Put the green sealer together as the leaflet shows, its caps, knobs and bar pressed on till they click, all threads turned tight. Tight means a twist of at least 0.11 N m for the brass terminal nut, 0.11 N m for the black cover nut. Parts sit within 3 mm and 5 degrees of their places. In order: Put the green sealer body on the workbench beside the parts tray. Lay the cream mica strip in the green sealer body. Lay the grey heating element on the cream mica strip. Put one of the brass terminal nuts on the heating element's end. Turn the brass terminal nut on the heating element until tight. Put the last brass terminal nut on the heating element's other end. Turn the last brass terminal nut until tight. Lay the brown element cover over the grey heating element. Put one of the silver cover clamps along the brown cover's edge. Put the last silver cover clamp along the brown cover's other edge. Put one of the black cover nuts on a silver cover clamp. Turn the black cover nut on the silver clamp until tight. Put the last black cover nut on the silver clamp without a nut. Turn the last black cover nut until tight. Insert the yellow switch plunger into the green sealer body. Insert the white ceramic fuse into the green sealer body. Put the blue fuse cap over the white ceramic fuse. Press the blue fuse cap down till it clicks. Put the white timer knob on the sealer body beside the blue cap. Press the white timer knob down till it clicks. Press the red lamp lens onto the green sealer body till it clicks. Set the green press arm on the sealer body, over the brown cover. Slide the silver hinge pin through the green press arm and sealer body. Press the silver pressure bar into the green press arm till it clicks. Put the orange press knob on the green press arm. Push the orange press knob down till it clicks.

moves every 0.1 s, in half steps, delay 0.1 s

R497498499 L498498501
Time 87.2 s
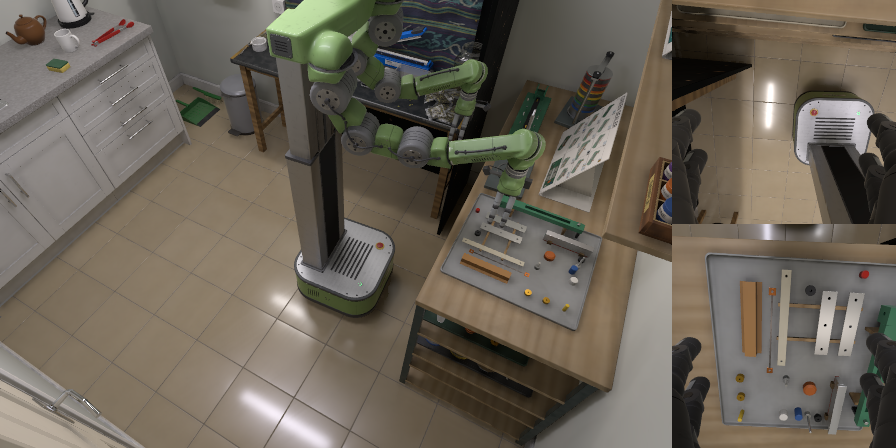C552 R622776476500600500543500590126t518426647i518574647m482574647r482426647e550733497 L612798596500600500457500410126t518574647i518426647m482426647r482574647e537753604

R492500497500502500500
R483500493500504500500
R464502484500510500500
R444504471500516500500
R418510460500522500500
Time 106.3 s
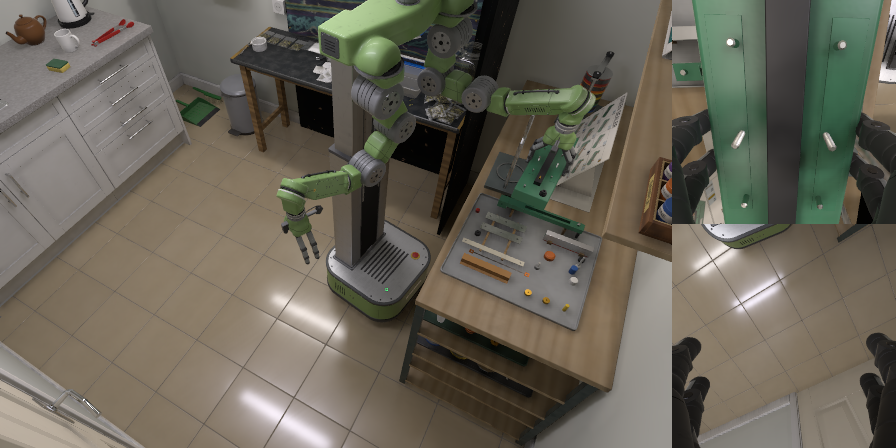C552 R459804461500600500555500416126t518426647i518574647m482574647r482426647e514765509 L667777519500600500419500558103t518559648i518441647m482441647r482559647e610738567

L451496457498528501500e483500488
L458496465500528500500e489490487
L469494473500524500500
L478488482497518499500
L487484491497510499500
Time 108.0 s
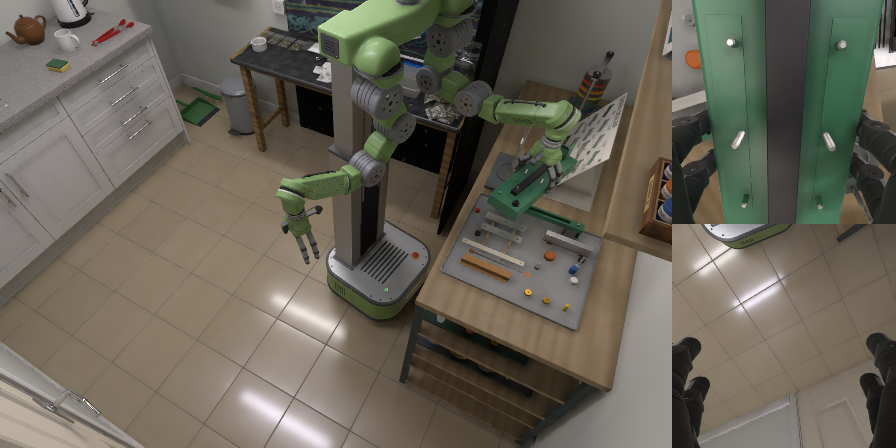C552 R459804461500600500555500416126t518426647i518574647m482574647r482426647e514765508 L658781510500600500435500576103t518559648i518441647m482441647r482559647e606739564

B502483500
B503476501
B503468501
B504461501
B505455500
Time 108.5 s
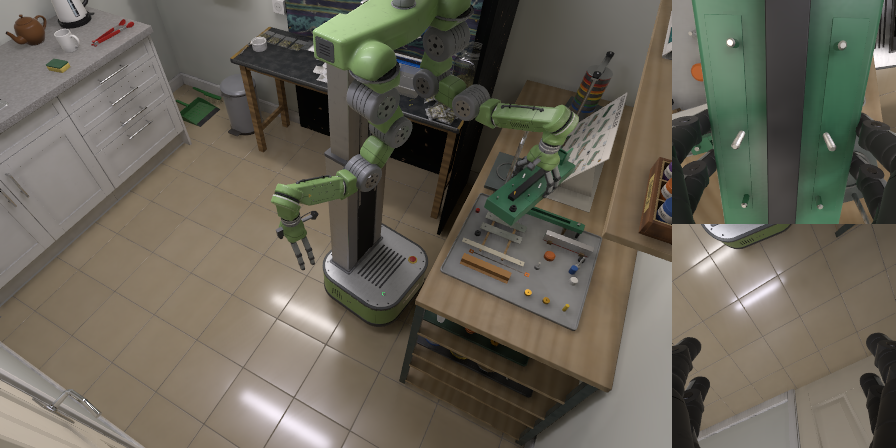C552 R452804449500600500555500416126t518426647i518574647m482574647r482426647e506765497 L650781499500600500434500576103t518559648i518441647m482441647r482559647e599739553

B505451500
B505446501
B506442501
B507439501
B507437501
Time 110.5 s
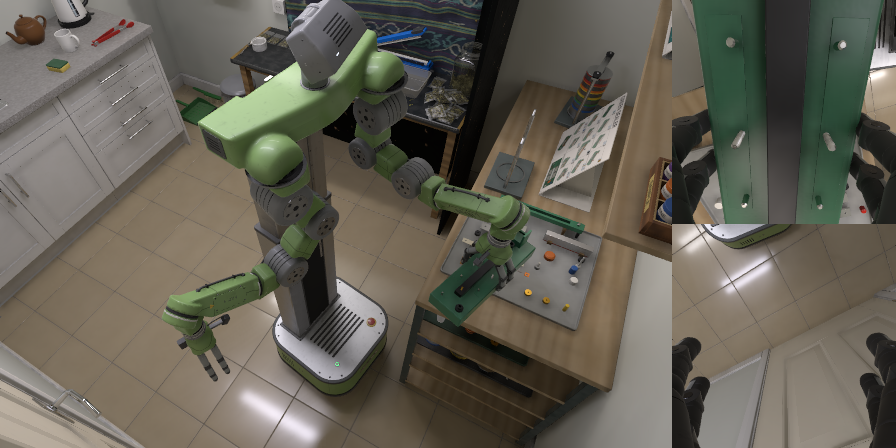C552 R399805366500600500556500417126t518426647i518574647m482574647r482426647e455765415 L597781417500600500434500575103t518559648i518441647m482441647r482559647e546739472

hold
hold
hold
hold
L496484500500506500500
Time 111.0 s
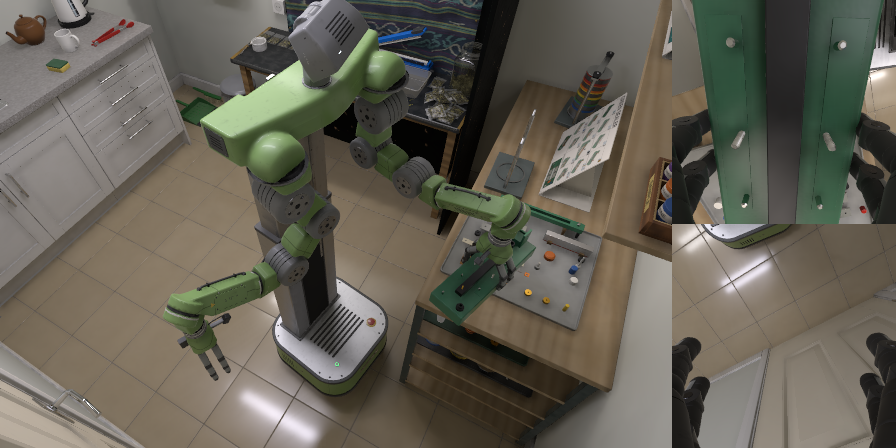C552 R400804367500600500556500417126t518426647i518574647m482574647r482426647e454765415 L598781418500600500434500575103t518559648i518441647m482441647r482559647e546739472

L500492500500512500500
L505506502499524498500
L511516499499534498500
L515528499499542498500
L516532497499546498500
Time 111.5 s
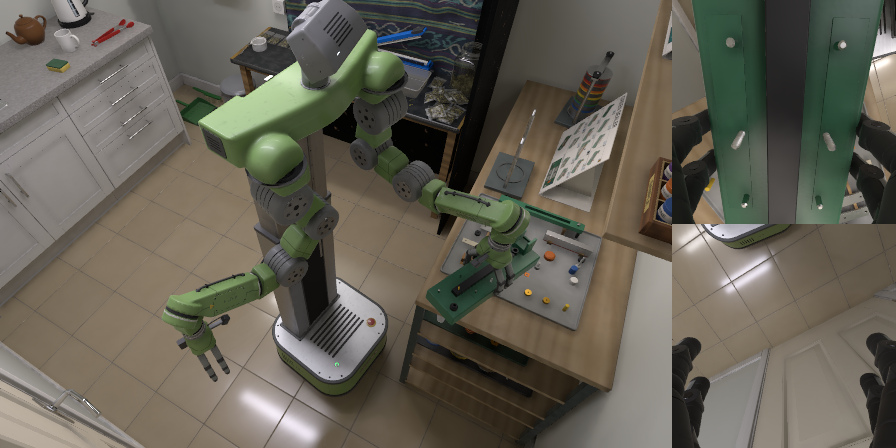C552 R400804366500600500556500417126t518426647i518574647m482574647r482426647e454765415 L600787417499600500449500586103t518559648i518441647m482441647r482559647e548745471

L515536495499548498500
L513536496499550498500
L513536496499550498500
L516534497499550498500
L516532497499550498500
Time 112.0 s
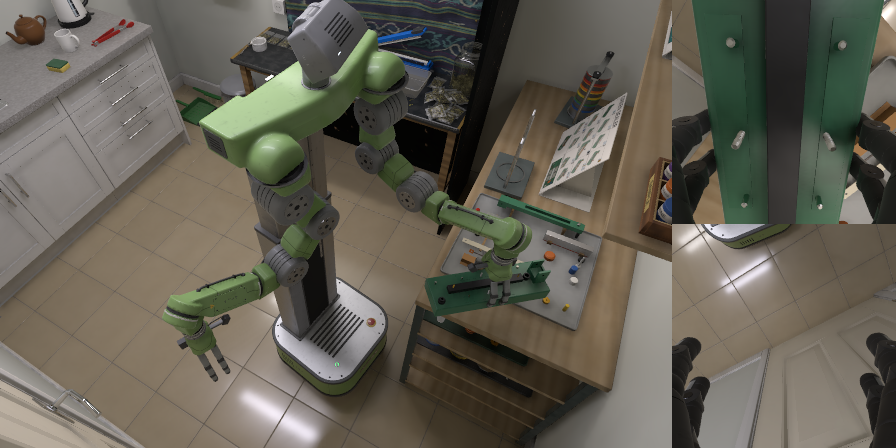C552 R400804366500600500556500417126t518426647i518574647m482574647r482426647e454765415 L605803416499600501496499600103t518559648i518441647m482441647r482559647e551754469

L516532497499550498500
L515534495498548496500
L515532495498546496500
L513528496499542498500
L510520497497536499500
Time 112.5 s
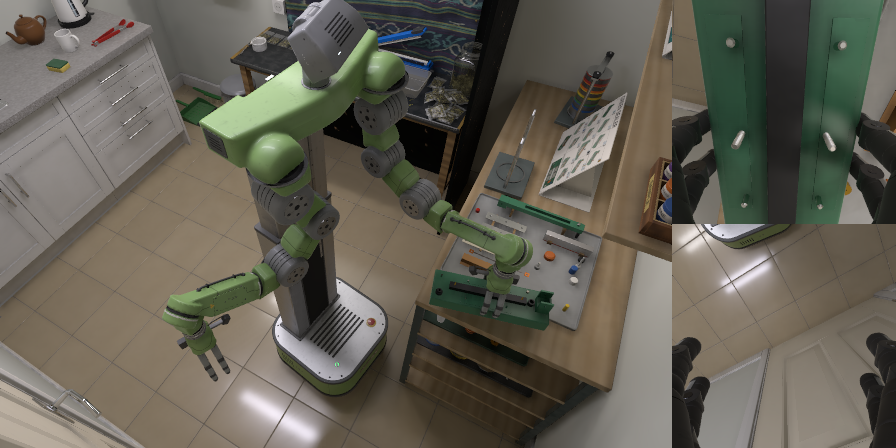C552 R400804366500600500556500417126t518426647i518574647m482574647r482426647e454765415 L610818414500600501538499592103t518559648i518441647m482441647r482559647e553759467

L505506497497524499500
L502494499499514498500
L500484500
hold
hold
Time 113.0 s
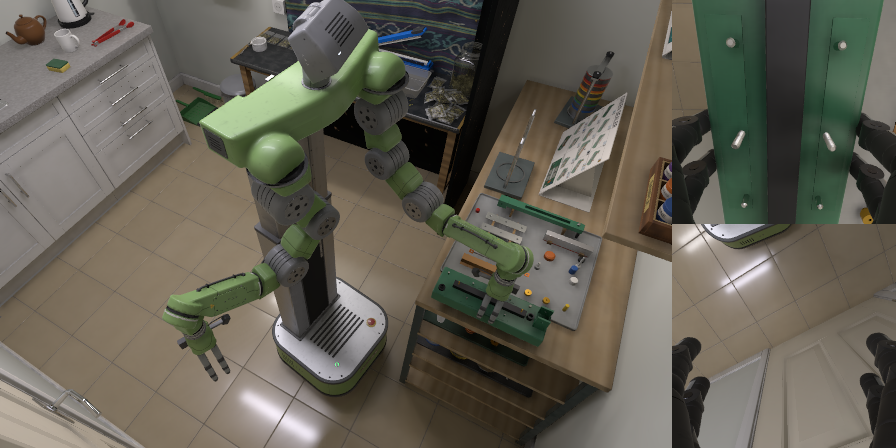C552 R400804367500600500556500417126t518426647i518574647m482574647r482426647e454765415 L611823414500600501550500587103t518559648i518441647m482441647r482559647e554760467

hold
L498476501
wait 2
L497480504
L499484503
L500492504
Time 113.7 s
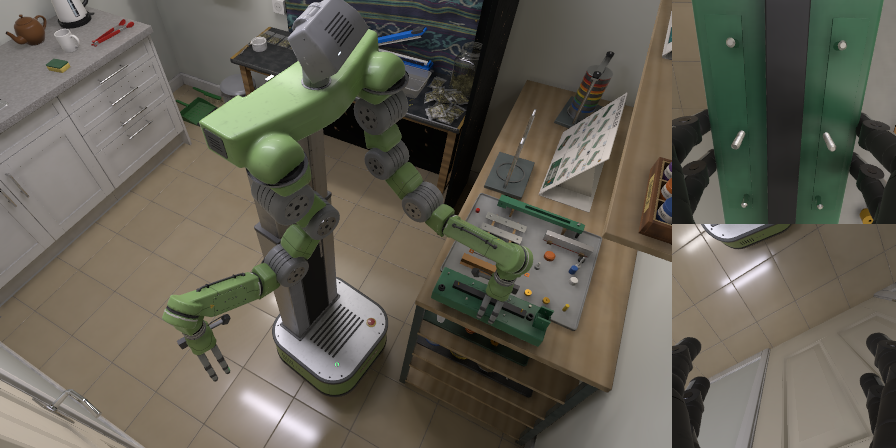C552 R400804366500600500556500417126t518426647i518574647m482574647r482426647e454765415 L611823414500600500549500587103t518559648i518441647m482441647r482559647e554760467

L502496504
L500500504499500498500
L499498503
L497498504
L496494502
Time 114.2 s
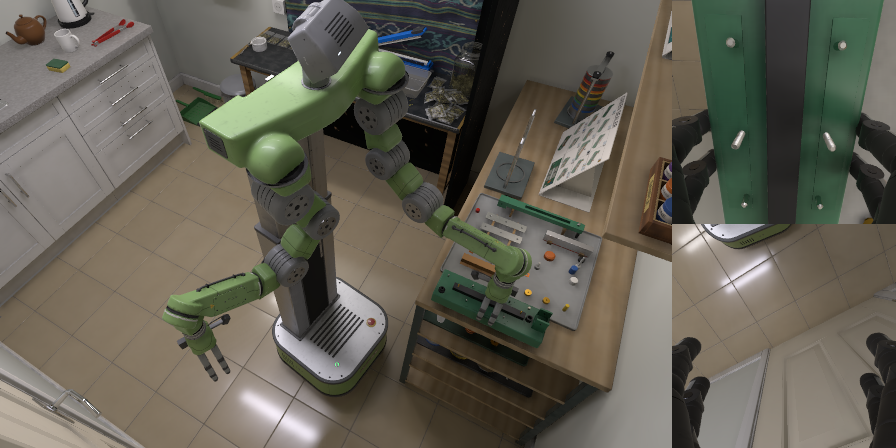C552 R400804366500600500556500417126t518426647i518574647m482574647r482426647e454765415 L612828414500600500549500587103t518559648i518441647m482441647r482559647e554761467

L496490502
L498484501
L496484502
hold
hold
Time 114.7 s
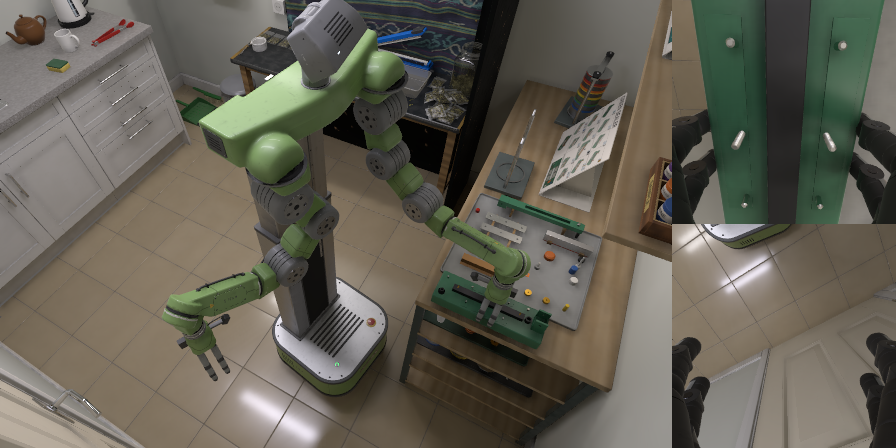C552 R400804367500600500556500417126t518426647i518574647m482574647r482426647e454765415 L612829414500600500549500587103t518559648i518441647m482441647r482559647e555761467

L496502502t500474501i500541498m500541498r500459498
Lt499500500i500500501m500500501r500500501
Lt500501500i500499500m500499500r500501500
Lt500501500i500499500m500499500r500501500
Lt500501500i500499500m500499500r500501500
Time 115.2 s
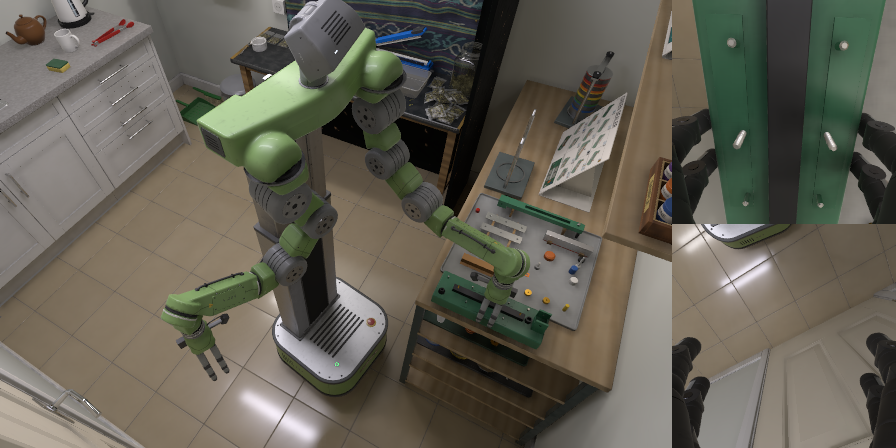C552 R399804367500600500556500417126t518426647i518574647m482574647r482426647e455765415 L612829414501600499549500587109t518563647i518438647m482438647r482563647e555761466

Lt500501500i500498500m500498500r500501500
Lt500508499i500491500m500491500r500507500
L495502504t500510499i500490500m500490500r500510500
Lt500507500i500494500m500494500r500507500
Lt500501500r500501500
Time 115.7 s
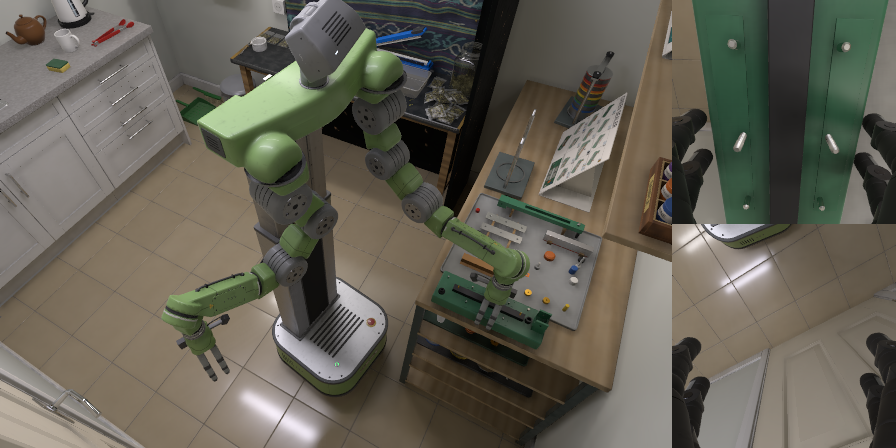C552 R399804367500600500556500417126t518426647i518574647m482574647r482426647e455765415 L612829414501600500549500587126t518571647i518429647m482429647r482571647e555761466

hold
Lr500499500
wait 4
L501500502
hold
hold
hold
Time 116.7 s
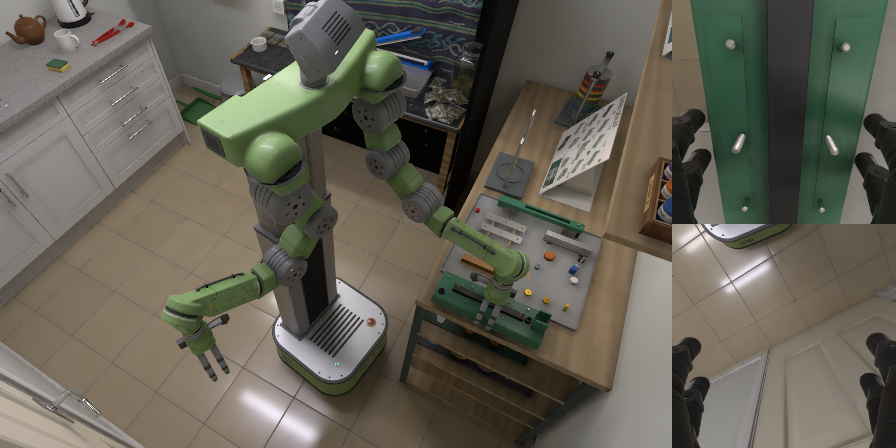C552 R400804367500600500556500417126t518426647i518574647m482574647r482426647e455765415 L612830414501600500549500587126t518571646i518429647m482429647r482571647e555761466

L499492503
L499480503
L499460503
L499442503
L499426503
L499422503e504484498
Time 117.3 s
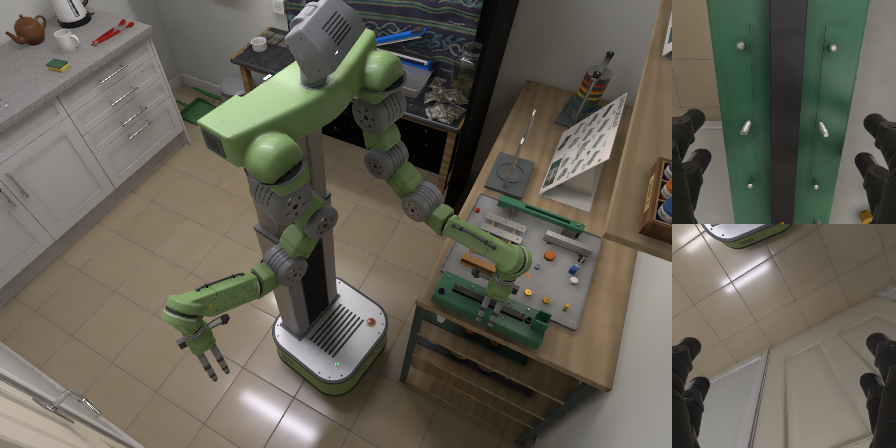C552 R400804367500600500556500417126t518426647i518574647m482574647r482426647e455765415 L612819414501600500549500587126t518571646i518429647m482429647r482571647e555759467

L499436503e505488496
L498458501
L499478503
L501492502
hold
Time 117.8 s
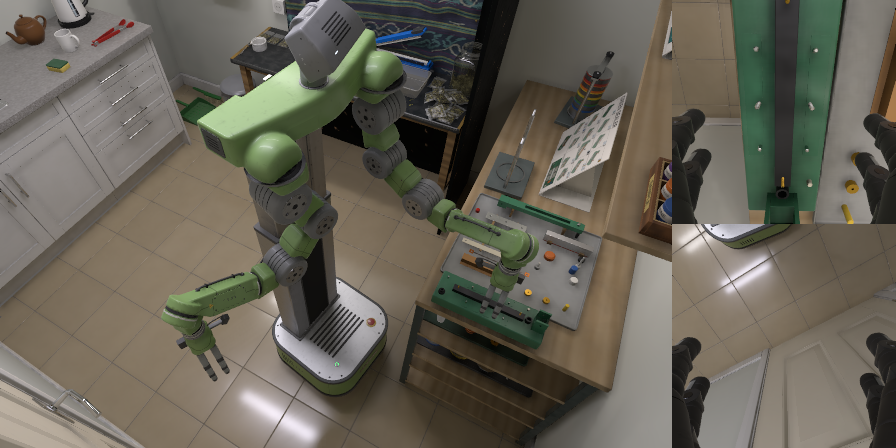C552 R400804367500600500556500417126t518426647i518574647m482574647r482426647e455765415 L612809414501600500549500587126t518571646i518429647m482429647r482571647e555757466

hold
hold
Lr500501500
Lt500501500i500499500m500499500r500502500
Lt500502500i500498500m500498500r500502500
Lt500503500i500497500m500497500r500502500
Lt500502500
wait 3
L499494503t500496500i500503500m500503500r500497500
L499490503t500491500i500509500m500509500r500492500
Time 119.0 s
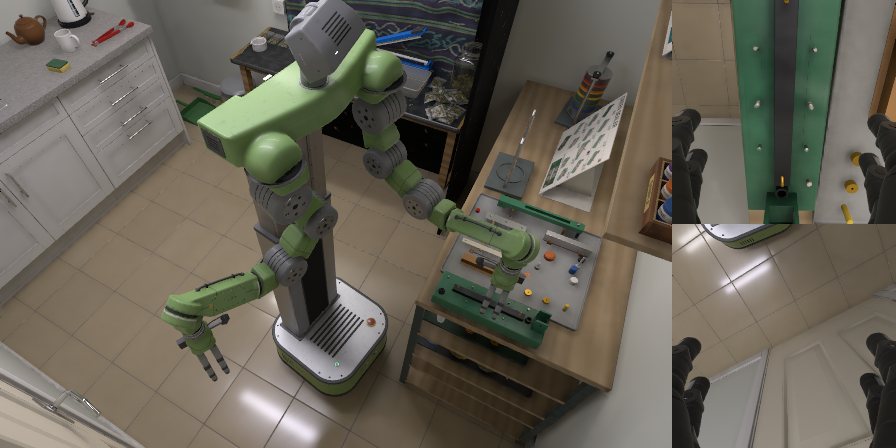C552 R400804367500600500556500417126t518426647i518574647m482574647r482426647e455765415 L612809414501600500549500587126t518573647i518426647m482427647r482573647e555757466

L500490509t500488500i500512500m500511500r500488500
L500492518t500489500i500510499m500510499r500489500
L503496530t500492500i500510499m500510499r500489500
L504504540t500494500i500510500m500510500r500489500
L507512552t500496500i500511500m500511500r500489500
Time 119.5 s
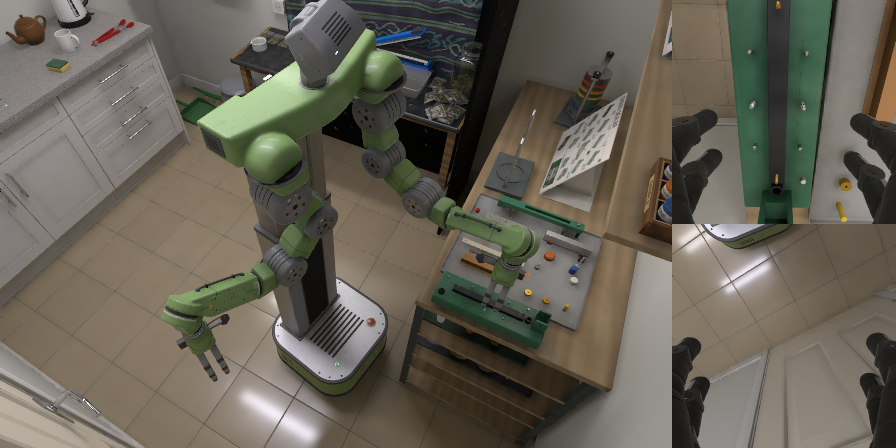C552 R399804366500600500556500417126t518426647i518574647m482574647r482426647e455765415 L613807418501600500549500587100t518558647i518442647m482442647r482558647e554757469

L509518560t500495500i500512500m500512500r500489500
L508520567t500493500i500511497m500511498r500489496
L508522572t500492500i500512492m500511492r500489492
L510524575500502500500t500492500i500513486m500512487r500488486
L511524577t500492496i500512487m500512486r500488487
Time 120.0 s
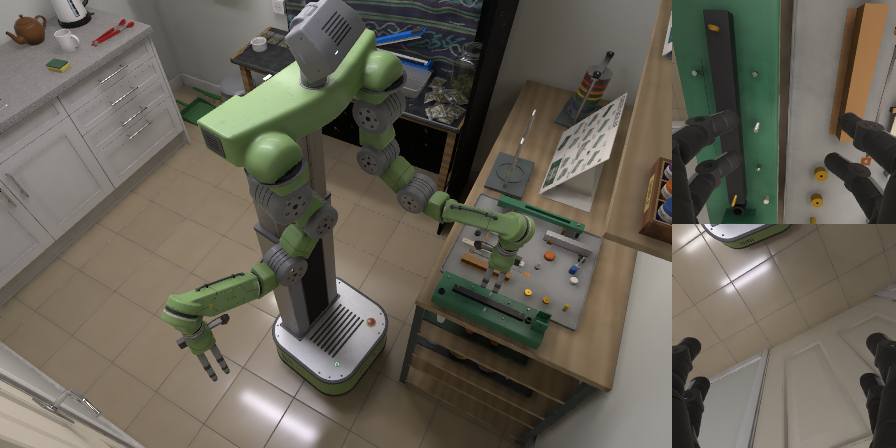C552 R400804367500600500556500417126t518426647i518574647m482574647r482426647e455765415 L615812435501600500549500587072t518549647i518461642m482460642r482539641e551762478

L511524577t500491493i500510492m500511491r500489492
L511524577t500491490i500510497m500511496r500490497
L509524578t500488487i500506499m500508499r500494499
L509524578t500489490i500506499r500495499
L510524575t500492494i500503499
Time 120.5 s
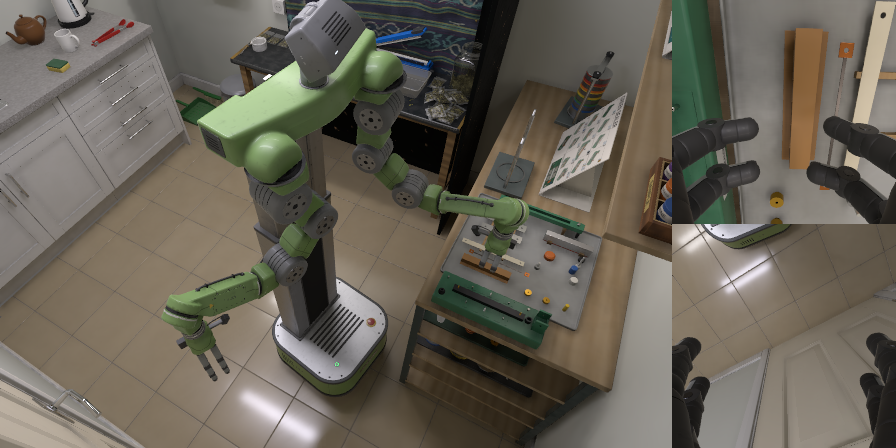C552 R400804367500600500556500417126t518426647i518574647m482574647r482426647e455765415 L617819454500600499550500586040t518532634i518476631m482476631r482525631e547766487

L510522571t500494499
L507520565500500500500t500495500m500501500
L507520561t500501500i500501500m500502500r500498500
L507518552t500497500m500501500r500499500
L505516542
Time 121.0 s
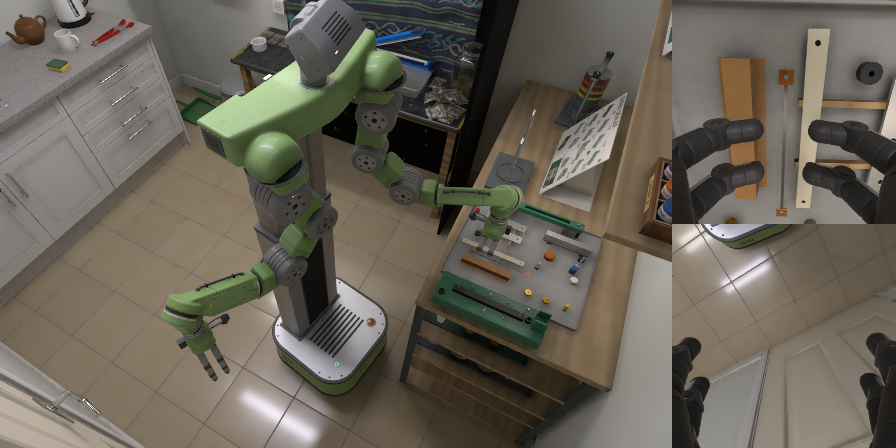C552 R400804367500600500556500417126t518426647i518574647m482574647r482426647e455765415 L620825473500600499550501586031t518525631i518478630m482479631r482522630e546769491

L501516530
L500518518
L500520509i500499500
L500520504
L501514502
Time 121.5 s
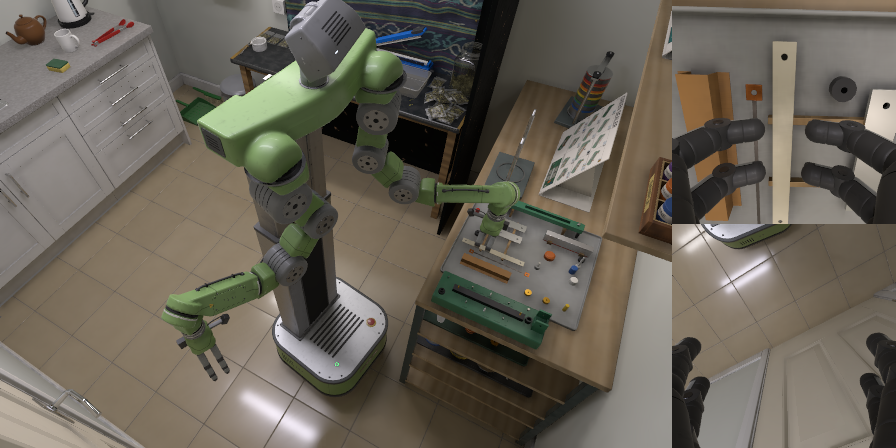C552 R400804367500600500556500417126t518426647i518574647m482574647r482426647e455765415 L620830477500600499550501586027t518522631i518478630m482479631r482522630e545770493

L500508500
hold
hold
L498500501
hold
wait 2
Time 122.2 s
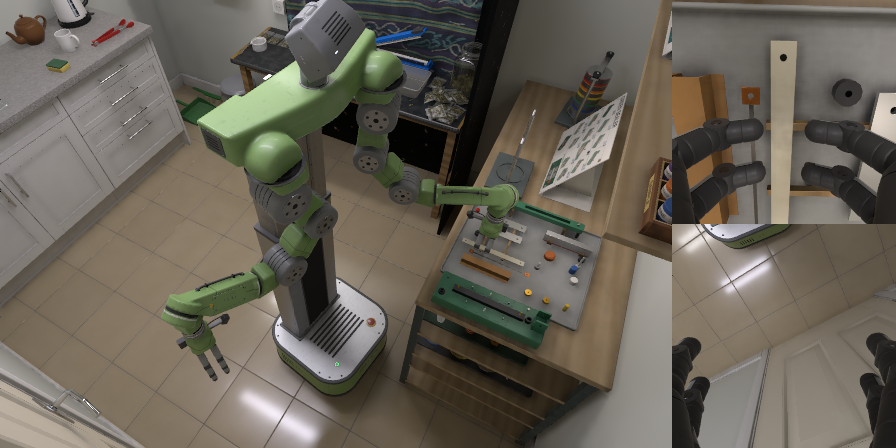C552 R400804367500600500556500417126t518426647i518574647m482574647r482426647e455765415 L620832477500600500550500586028t518522631i518478630m482479631r482522630e545770493

L500502500
L498508501
L497516499
L496522500
L497522499
L498520501
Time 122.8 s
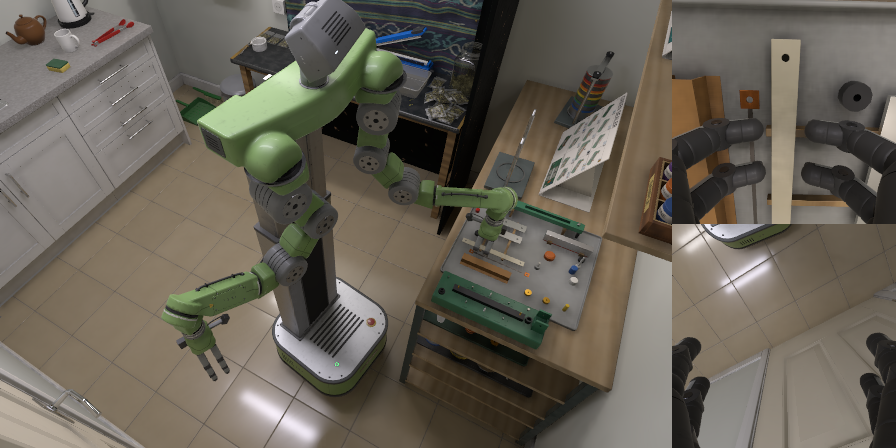C552 R400804367500600500556500417126t518426647i518574647m482574647r482426647e455765415 L620836477500600500550500586028t518522631i518478630m482479631r482522630e545771493

L498514501500500500500
L498510501
hold
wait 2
Lt500495500i500505500m500505500r500495500
hold
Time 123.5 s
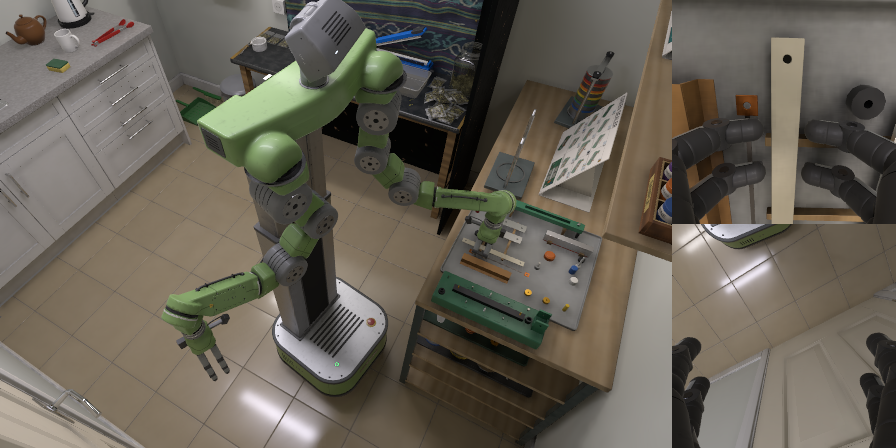C552 R400804367500600500556500417126t518426647i518574647m482574647r482426647e455765415 L620838477500600500550500586028t518522631i518478630m482479631r482521630e545771492

L499500503i500505500m500505500r500495500
Lt500497500i500505500m500505500r500495500
Li500504500
Lt500497500m500500499r500501500
L498500501t500501499i500502499m500503498r500497499
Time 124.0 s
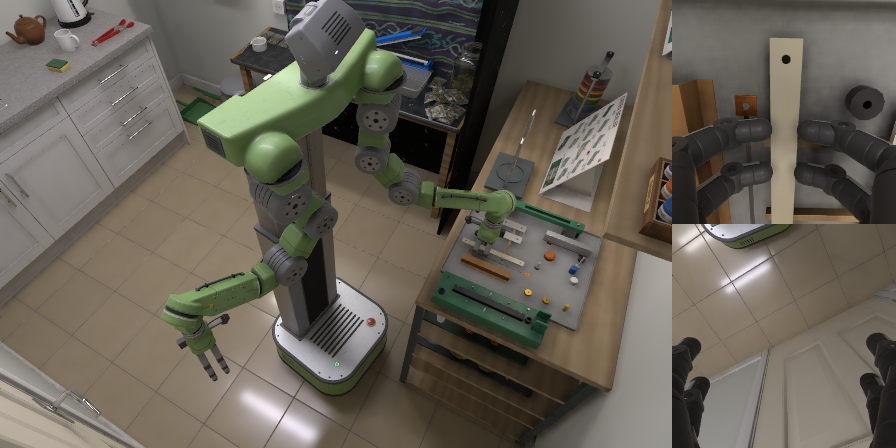C552 R400804367500600500556500417126t518426647i518574647m482574647r482426647e455765415 L620838477500600500550500586016t518516631i518484631m482484631r482516631e545771493

Lt500499498i500505497m500506497r500494497
hold
Li500504498m500504499
Lr500496498
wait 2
L498500501
L498496501
L498492501
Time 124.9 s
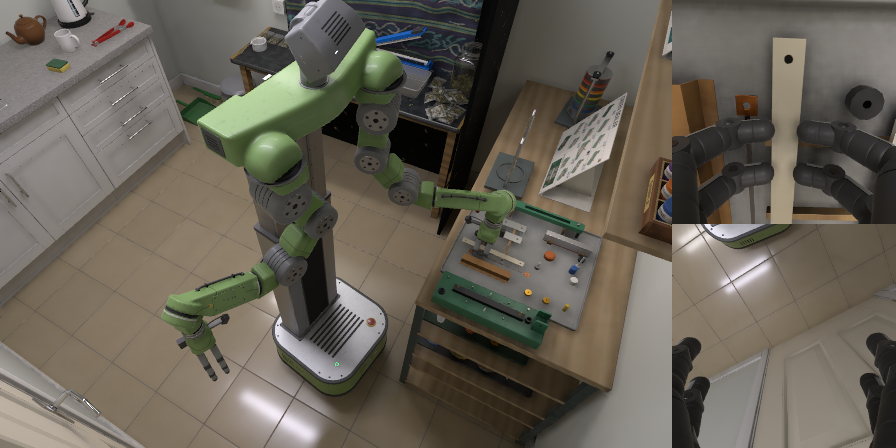C552 R400804367500600500556500417126t518426647i518574647m482574647r482426647e455765415 L620838477500600500550500586014t518516630i518485630m482485630r482515630e545771493

L500484500m500504498
L497478493
L493474481r500495498
L487472460
L480470441
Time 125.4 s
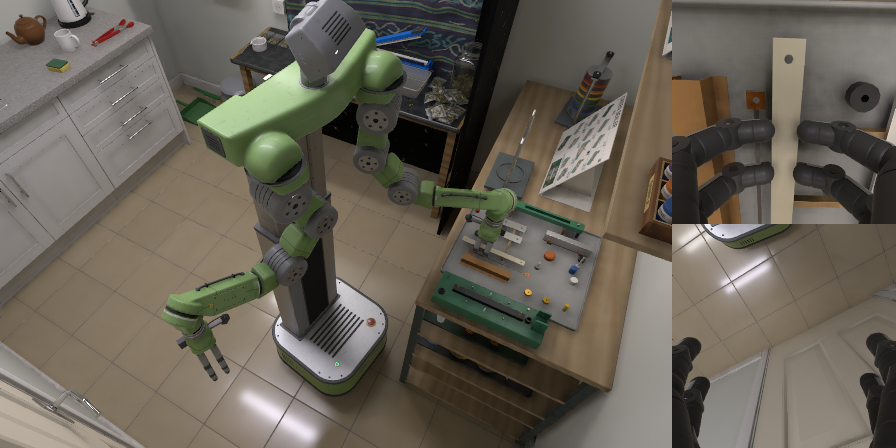C552 R400804367500600500556500417126t518426647i518574647m482574647r482426647e455765415 L619833472500600500550500586014t518516630i518486630m482485630r482515630e544770492

L472468420
L466466403e499494474
L463464391e503492470
L463462387e507488463
L463462387e511484459
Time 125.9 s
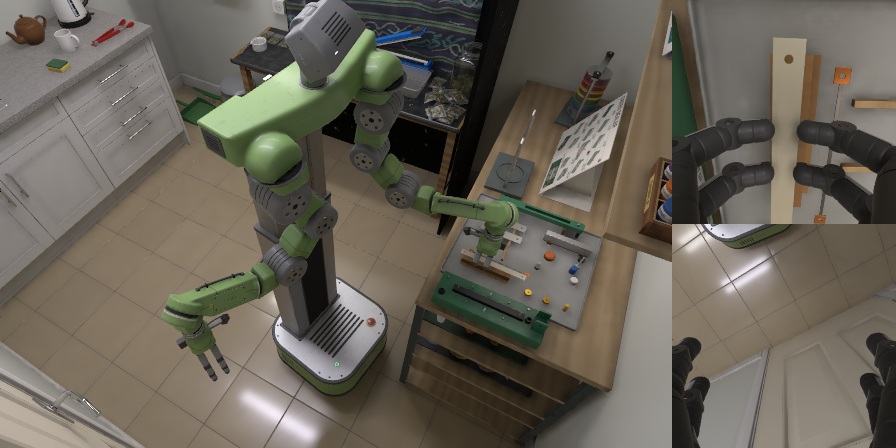C552 R400804367500600500556500417126t518426647i518574647m482574647r482426647e455765415 L611824447501600500550499587014t518516630i518486630m482485630r482515630e544768485

L463466391499498503500
L466472401t500499500
L471480416
L479492439
L487504460r500495497
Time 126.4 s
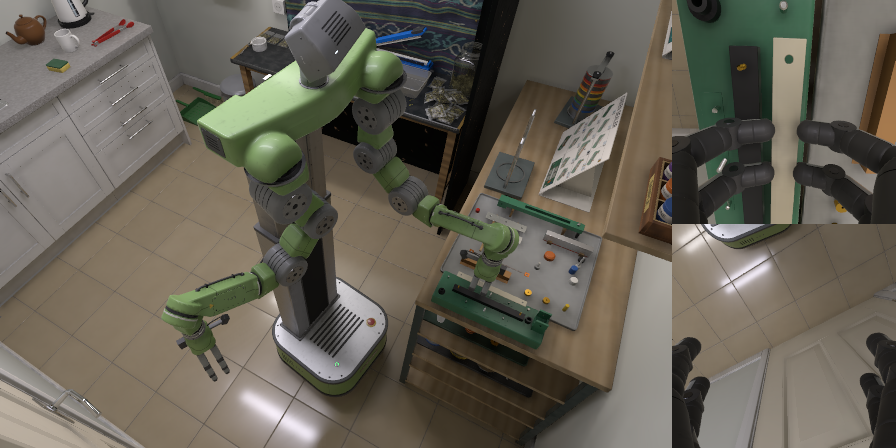C552 R400804366500600500556500417126t518426647i518574647m482574647r482426647e455765415 L603818424500600501549500587014t518516630i518486630m482485630r482515630e547764474

L490510480
L495510494
hold
hold
Lm500504499
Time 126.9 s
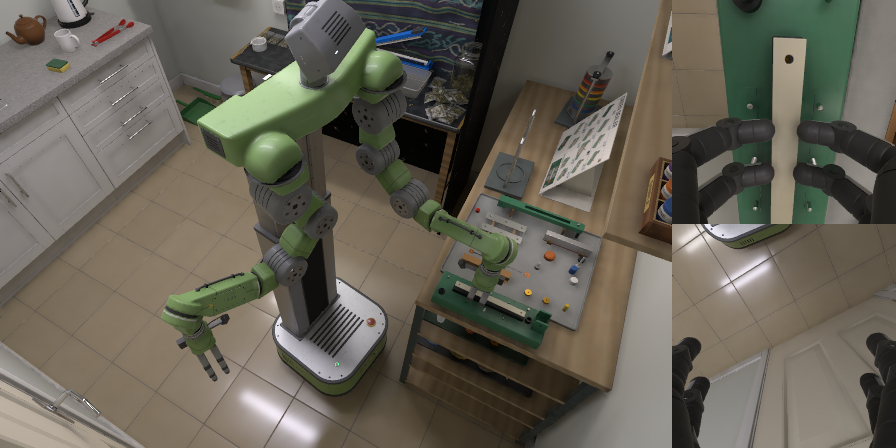C552 R399804367500600500556500417126t518426647i518574647m482574647r482426647e455765415 L602820420499600500549500587014t518516630i518486630m482485630r482515630e547764473

hold
hold
L499500503
L499500503499498498500
L499504503
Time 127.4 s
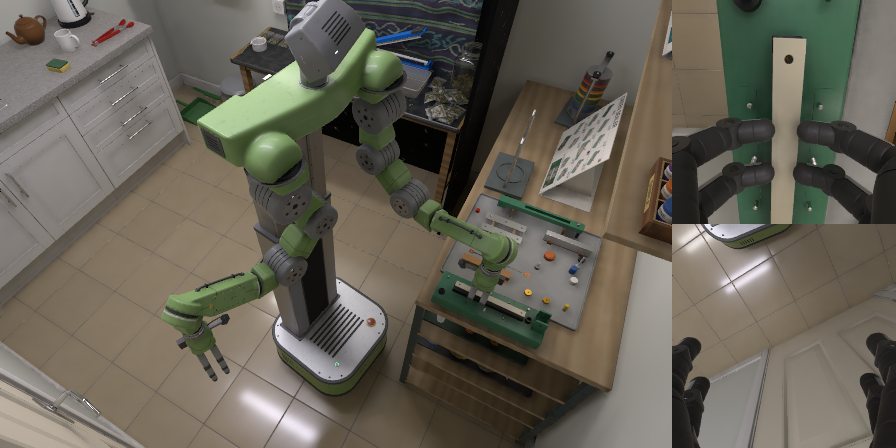C552 R400804366500600500556500417126t518426647i518574647m482574647r482426647e455765415 L602820420499600500549500587014t518516630i518486630m482485630r482515630e547764473

L498508501500498500500
L498514501
L498518501
L499516503
L501510502
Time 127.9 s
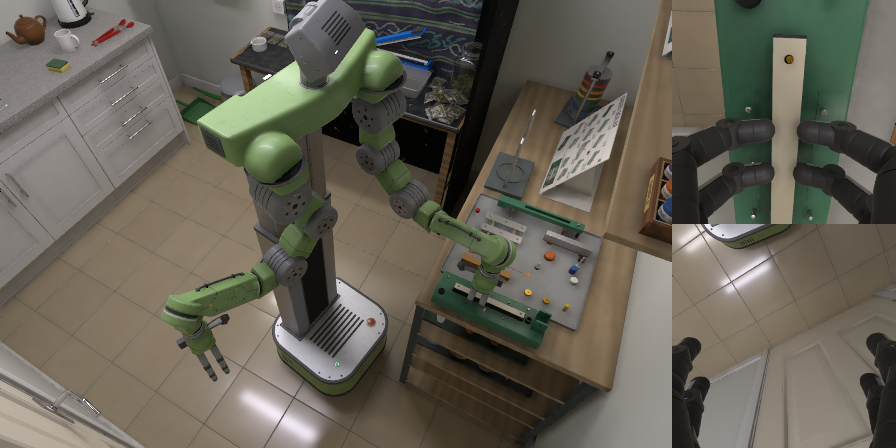C552 R400804367500600500556500417126t518426647i518574647m482574647r482426647e455765415 L602824420500600500548500588014t518516630i518486630m482485630r482515630e547765473

L499504503
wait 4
Li500502499m500503499r500496498
Lt500499500i500501500m500501500r500499500
Lt500501500i500499500m500499500r500501500
Lt500502500i500498500r500502500
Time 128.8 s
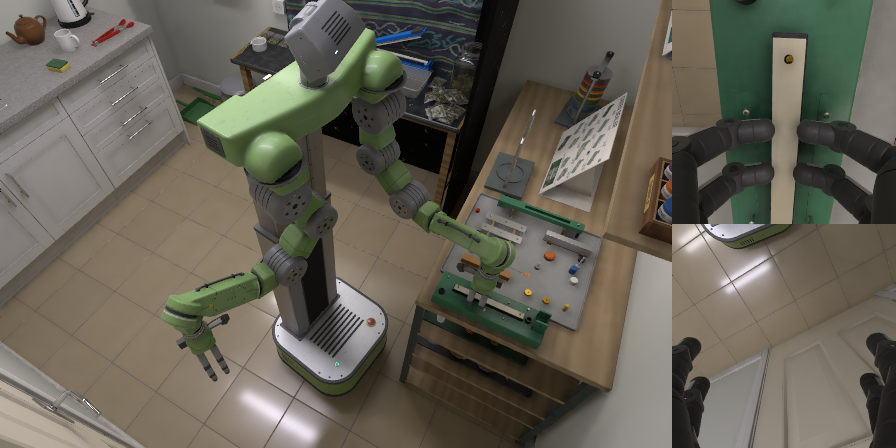C552 R400804367500600500556500417126t518426647i518574647m482574647r482426647e455765415 L602824420500600500548500588015t518516630i518485630m482485630r482515630e546765473

Lt500503500i500497500m500498500r500503500
Lt500503500i500497500m500497500r500503500
Lt500503500i500497500m500496500r500504500
Lm500496500
Li500498500
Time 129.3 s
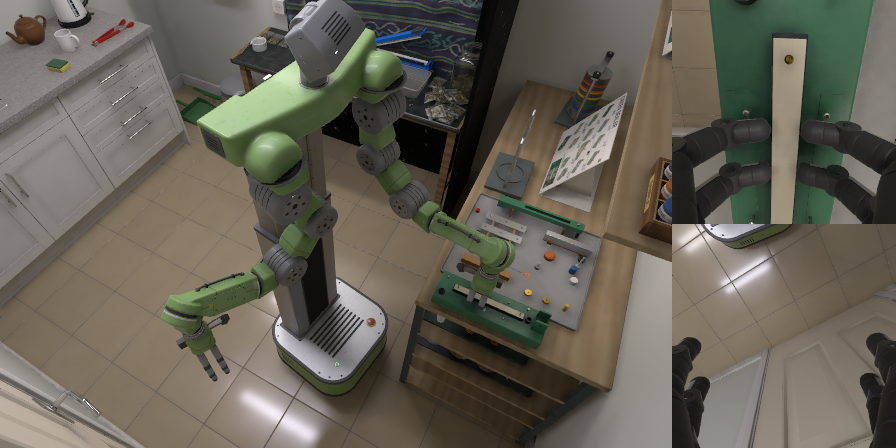C552 R400804367500600500556500417126t518426647i518574647m482574647r482426647e455765415 L602825420500600500548500588022t518520630i518482630m482482630r482519630e546765473

Li500498500
Lt500500501r500500501
Lr500500501
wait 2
L499494503
L500486504t500501500m500499501r500501500
L504480513
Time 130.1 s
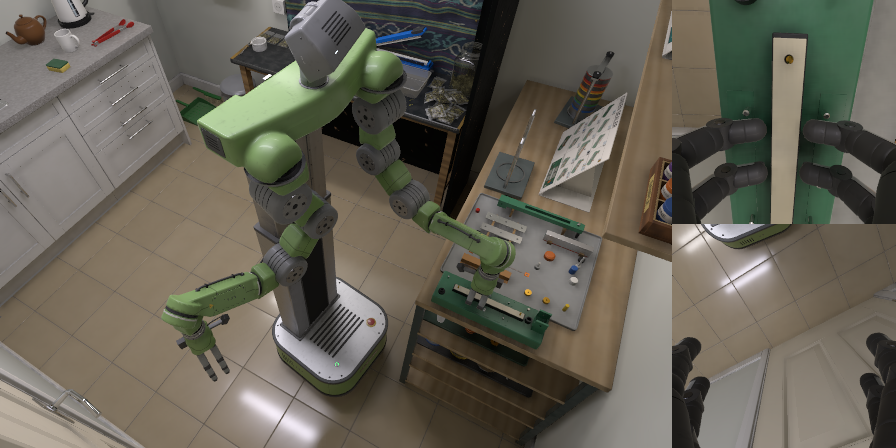C552 R400804367500600500556500417126t518426647i518574647m482574647r482426647e455765415 L602824420500600500548500588025t518521631i518480630m482480630r482520631e546765473

L510478524t500502500i500497501m500497501r500503500
L518484542i500497500m500498500
L527494560500502500500t500502500m500498500
L536508578t500502500i500498500m500498500r500502500
L540520592t500502500
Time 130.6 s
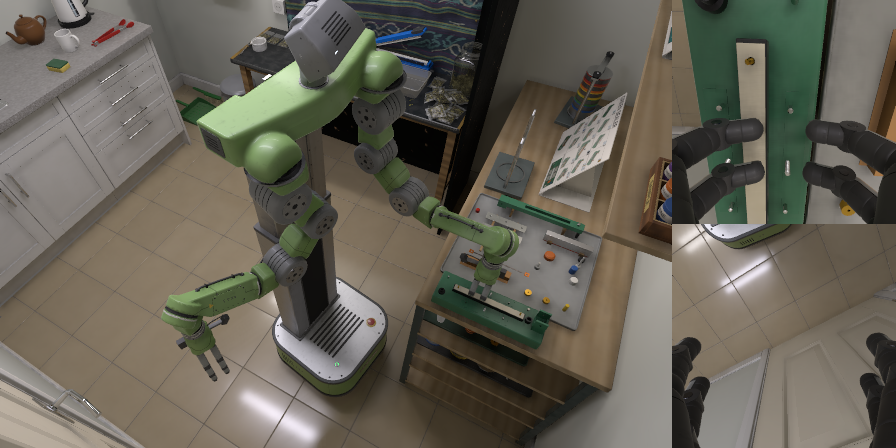C552 R399804367500600500556500417126t518426647i518574647m482574647r482426647e455765415 L607821432500600500549500587030t518523631i518477630m482477631r482523631e546765479

L542528595500502500500t500502500i500498500m500498500r500502500
L539528590
L533526577
L525518561
L517512540501502497500
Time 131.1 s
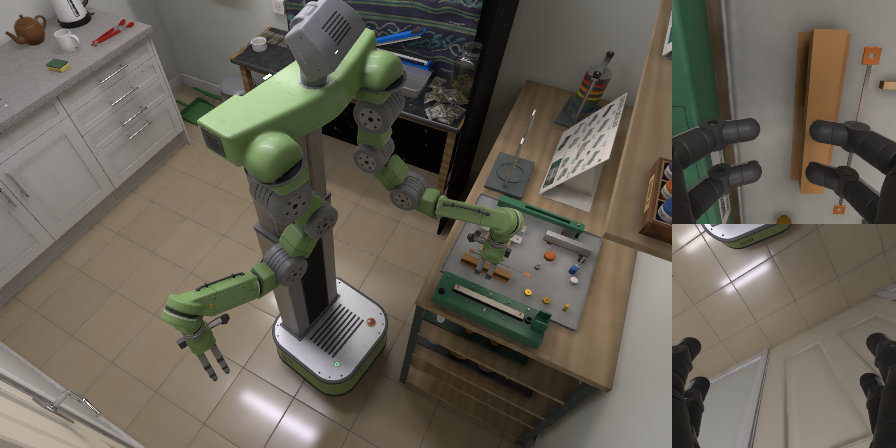C552 R400804367500600500556500417126t518426647i518574647m482574647r482426647e455765415 L617828453499600499550501587034t518525631i518475631m482475631r482525631e547768486

L510506524
L503502512
L500500504
hold
hold
hold
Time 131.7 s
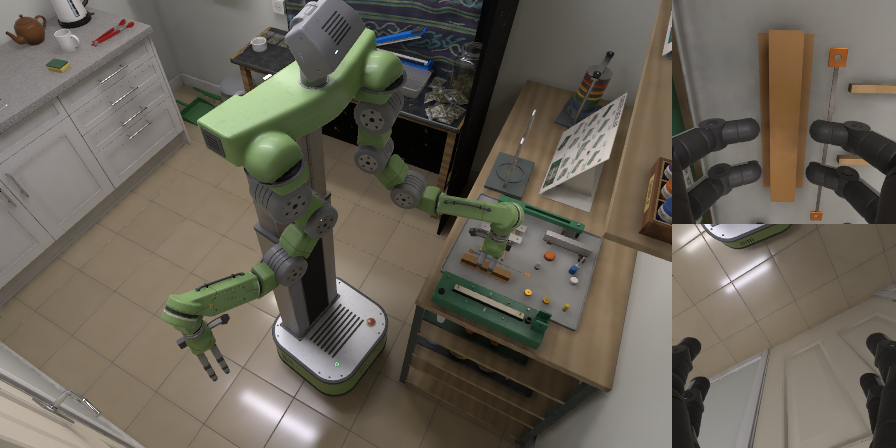C552 R400804367500600500556500417126t518426647i518574647m482574647r482426647e455765415 L618829456500600500551500586034t518525631i518475631m482475631r482525631e547768486

L498504501
L498508501
L499514503
L501520502500498500500
L501522502
L500520500
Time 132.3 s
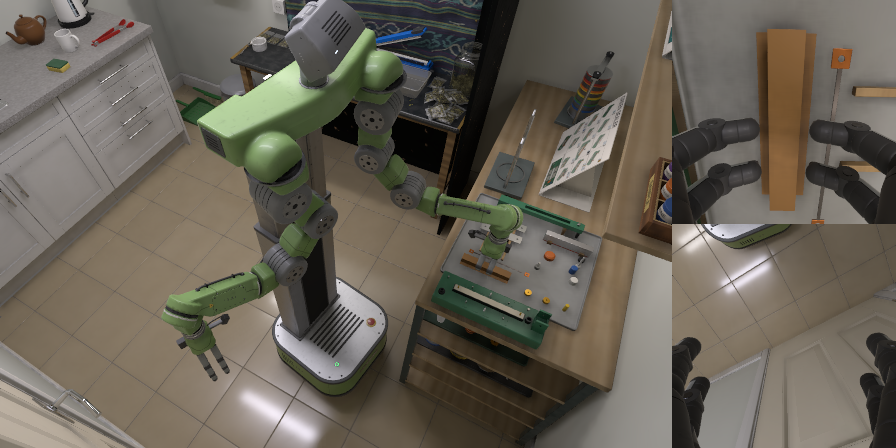C552 R400804367500600500556500417126t518426647i518574647m482574647r482426647e455765415 L618833456500600500550500587034t518525631i518475631m482475631r482525631e548769486

L498514501
L498508501
hold
hold
Lt500496500i500503500m500503500r500497500
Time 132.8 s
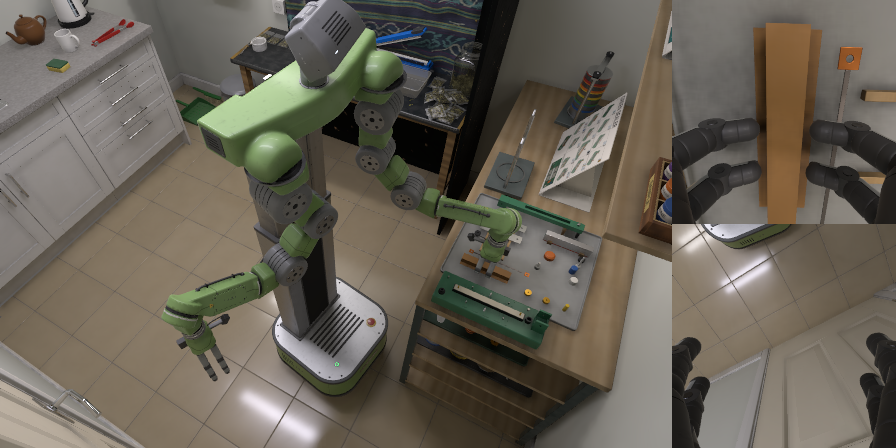C552 R400804367500600500556500417126t518426647i518574647m482574647r482426647e455765415 L618835456500600500550500587034t518525631i518475631m482475631r482525631e547769486

Lt500494500i500505500m500506500r500495500
Li500505500r500495500
Lt500497500i500505500m500505500r500495500
Lt500498500i500504500r500496500
hold
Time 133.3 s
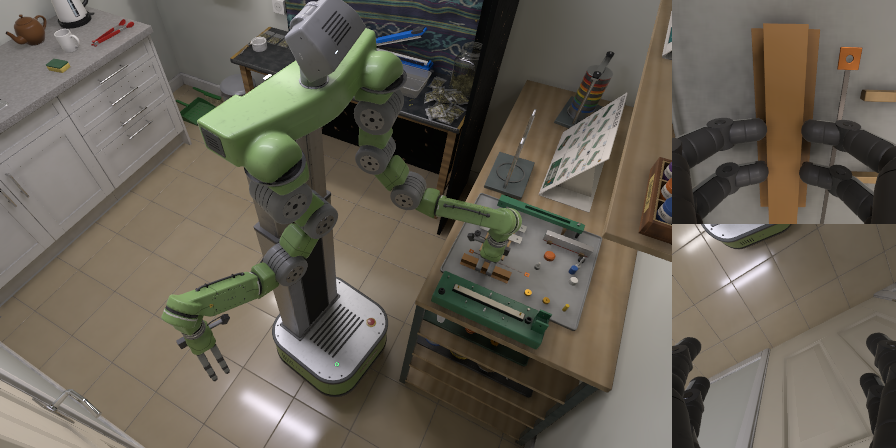C552 R400804367500600500556500417126t518426647i518574647m482574647r482426647e455765415 L618835456500600500550500587022t518519631i518481631m482481631r482519631e547769486

Lt500502499i500502499m500503498r500498498
Lt500501499i500504498m500505498r500496498
Lm500504498r500496498
Li500503499
Li500502499
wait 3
L498496501
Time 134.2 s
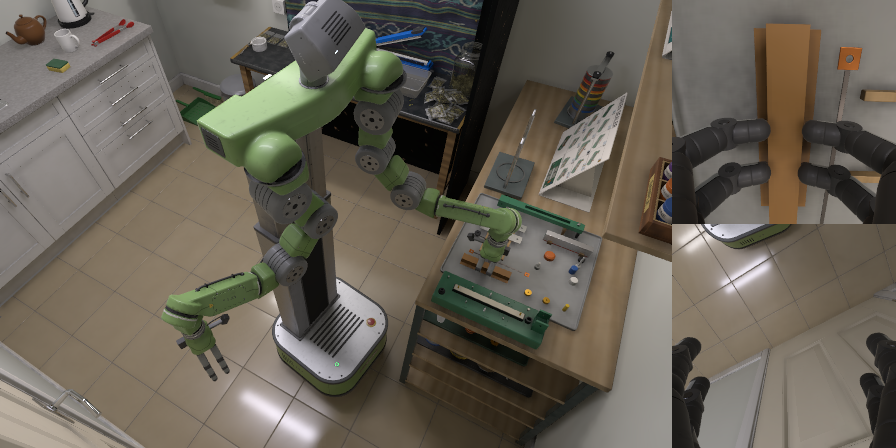C552 R400804367500600500556500417126t518426647i518574647m482574647r482426647e455765415 L618835456500600500550500587021t518520630i518483630m482483630r482519630e547769486

L495494494
L490494485
L484496477
L482498473
L485502478
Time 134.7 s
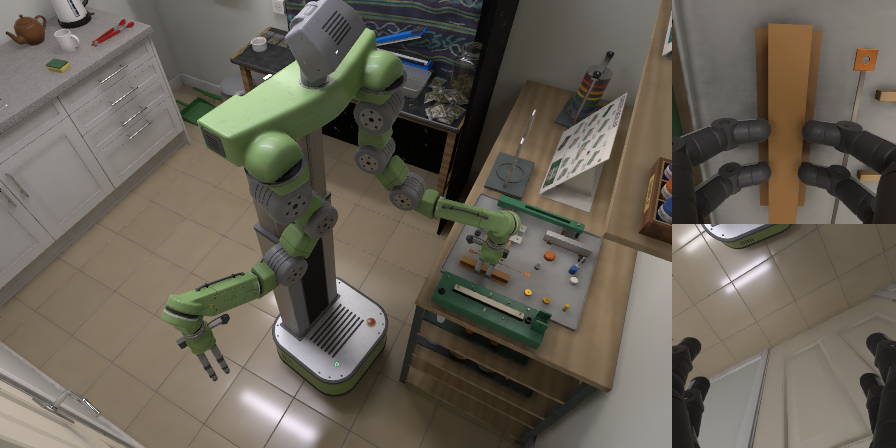C552 R400804367500600500556500417126t518426647i518574647m482574647r482426647e455765415 L615834452500600500550500587021t518520630i518483630m482483630r482519631e546769485

L491506486
L496506495
L499504498
L498504501
hold
hold
